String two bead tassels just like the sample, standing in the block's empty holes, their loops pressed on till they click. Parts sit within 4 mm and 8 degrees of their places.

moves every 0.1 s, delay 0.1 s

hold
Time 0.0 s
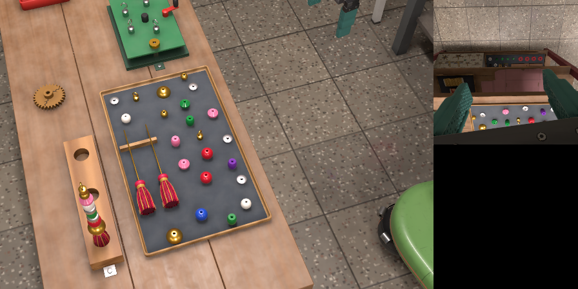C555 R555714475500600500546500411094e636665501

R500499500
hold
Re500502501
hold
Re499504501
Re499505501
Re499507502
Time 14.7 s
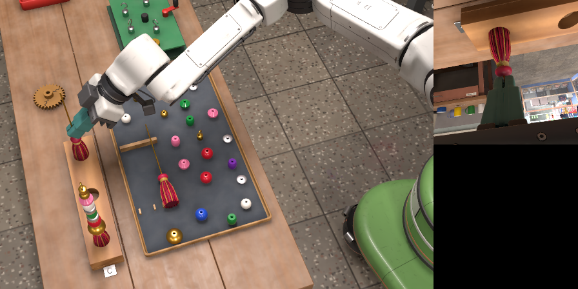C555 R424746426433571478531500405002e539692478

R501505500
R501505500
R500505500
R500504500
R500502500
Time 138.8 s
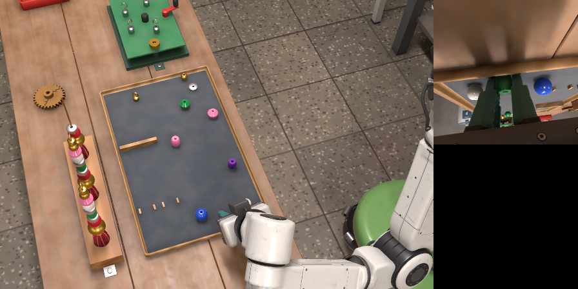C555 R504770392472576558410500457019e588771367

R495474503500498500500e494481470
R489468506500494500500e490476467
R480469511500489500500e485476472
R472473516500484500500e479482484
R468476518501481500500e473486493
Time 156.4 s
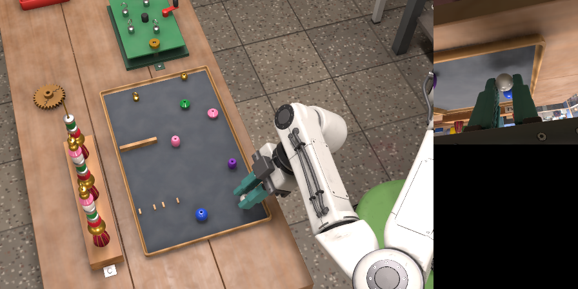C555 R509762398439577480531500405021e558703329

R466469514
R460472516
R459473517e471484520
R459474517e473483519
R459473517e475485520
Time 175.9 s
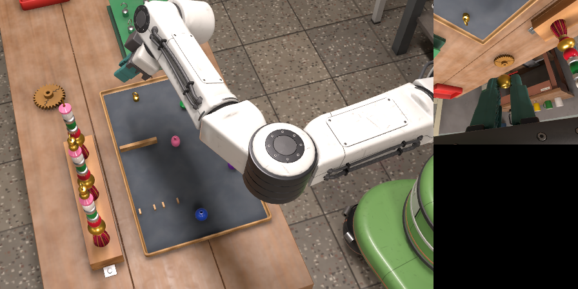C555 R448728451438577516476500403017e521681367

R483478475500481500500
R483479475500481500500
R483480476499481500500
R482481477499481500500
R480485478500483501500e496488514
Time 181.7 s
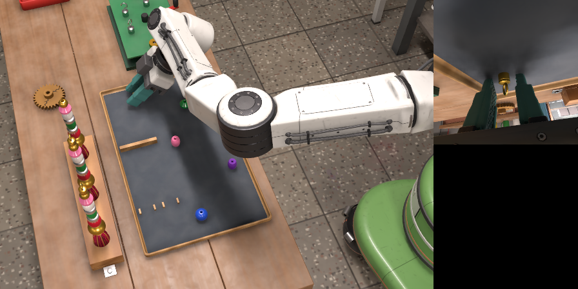C555 R447770469436577490515500401028e511701400

hold
hold
hold
hold
hold
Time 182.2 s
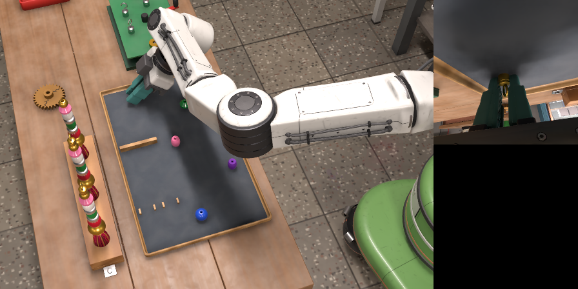C555 R447770469436577490515500401013e511701400

hold
R500492500e499492500
R500484500
R499473497500502500500
R497466492500504500500
R494463486500510500500e503477471
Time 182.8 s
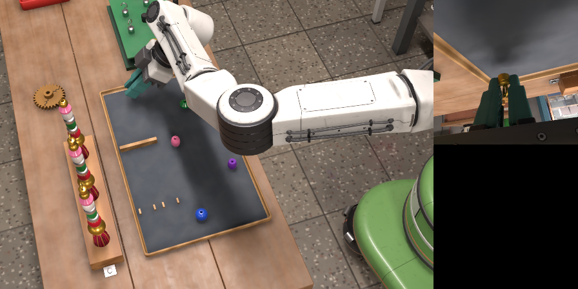C555 R447762468436576491513500401013e511697398

R492465481500516499500e506477463
R491466477500518499500
R490467476501519500500
R490467476501519500500
R490467476500519500500e515489464
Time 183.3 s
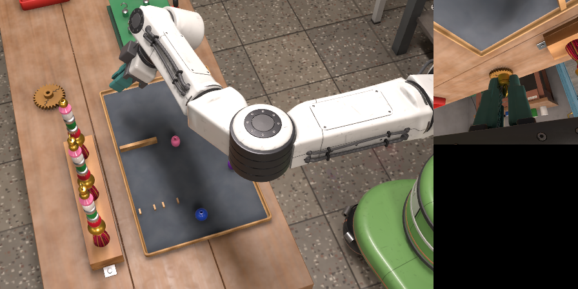C555 R443744457437577511484500401013e515687379

R491467476500519500500e515490468
R491467475500519500500e515493471
R491468475500519500500
R491467476500519501500
R491468476501519501500
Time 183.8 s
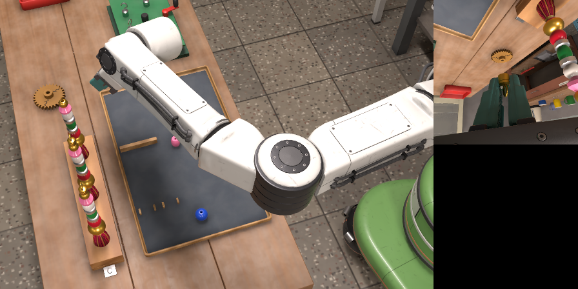C555 R438726444444577531451500413013e523683363

R490469476500518500500
R486475478500517500500
R483482481500514500500
R479490484500508501500
R477494487499503501500e492498514
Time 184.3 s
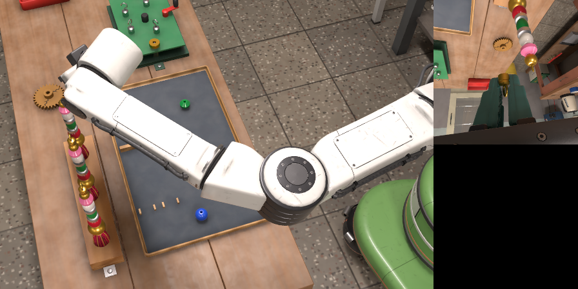C555 R431713432456577547428501431013e524687360

R479499491e492497514
R483501493e493497512
R491501497e497498506
R497501499e499502502
Re500501500
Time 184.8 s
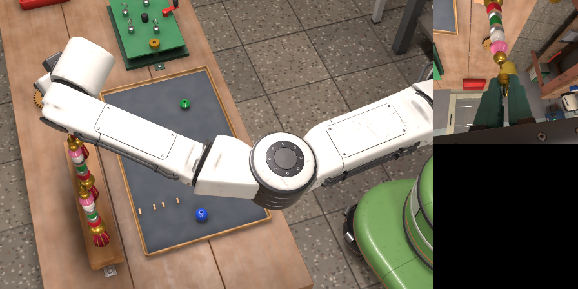C555 R422713428456577547427500432013e521686366

hold
R500501501
R501504501
R502506501
R501508501
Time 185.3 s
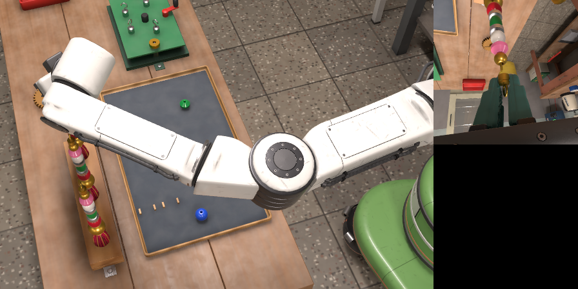C555 R422714428456577547427500432013e521687366

R501508501
R501508501
R500507500
R500505500
hold
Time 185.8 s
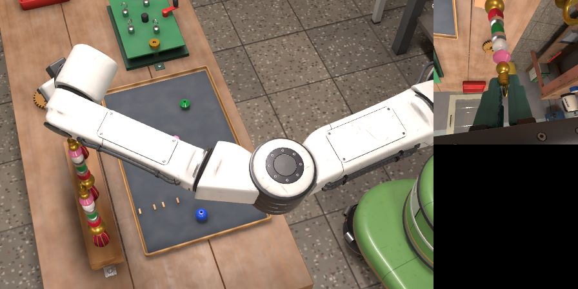C555 R423717429456576547427500432013e521689366

hold
R500500500
R500496500
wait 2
R500498500
hold
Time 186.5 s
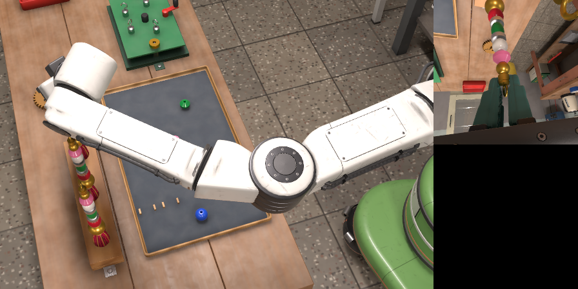C555 R423716429456577547427500431013e521689366

hold
hold
R501501500
R501503500500500500515
hold
R500501500
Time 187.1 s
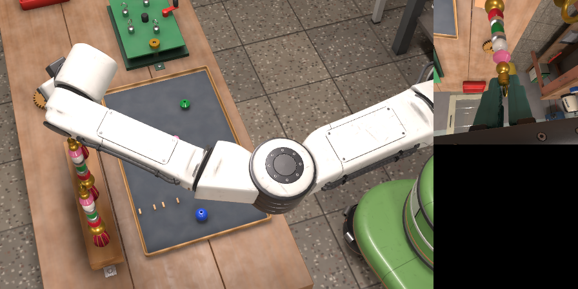C555 R423717429456577547427500432013e521689366

hold
hold
hold
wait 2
R505499495
R512497490500500500532
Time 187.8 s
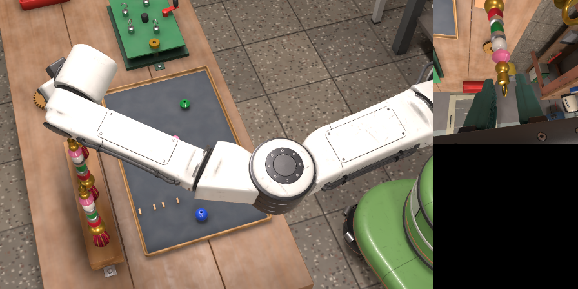C555 R423717429456577547427500431028e521689366

R523493487
R532490492e519495471
R538485507e517489476
R540483523e512485484
R537483529e507484492
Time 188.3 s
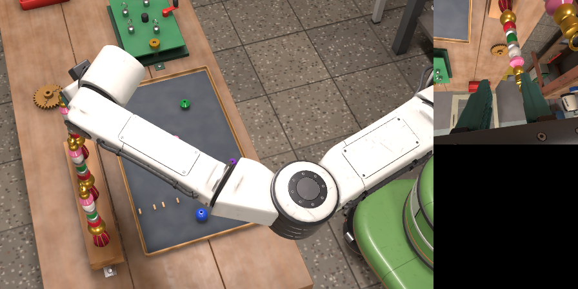C555 R438712427456577547427500431048e529686353

R532484526e505485495
R524490518e503489498
R516491513
R508497507
hold
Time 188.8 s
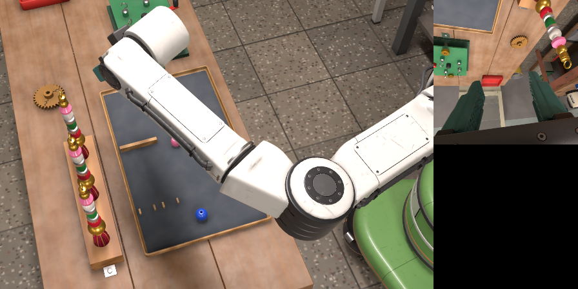C555 R451706437456577546427500431060e531680351

hold
hold
hold
hold
hold
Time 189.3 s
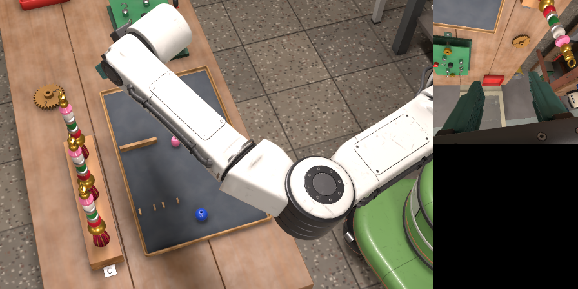C555 R451706438456577547427500431060e531680351

hold
hold
hold
hold
hold
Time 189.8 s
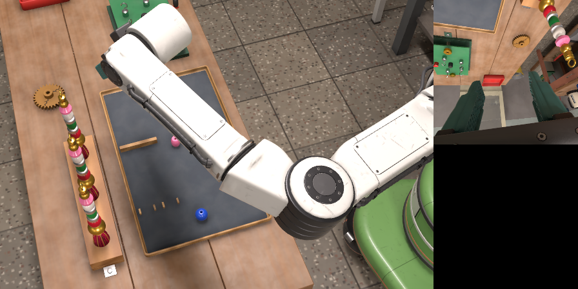C555 R451706438456577547427500431060e531680351

done
